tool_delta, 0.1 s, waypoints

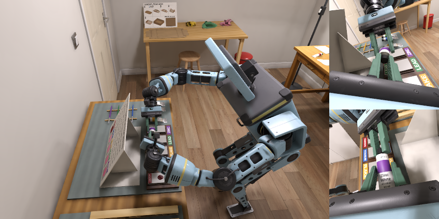R -77 828 860, 5 61 -79, -100 0 -7, 33. L -75 821 811, -6 20 98, 87 49 -5, 16. Base. Camera 972, -1 63 78, 100 1 0

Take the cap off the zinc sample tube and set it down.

R499499501499500500498 L500500500500500391498 B500501500
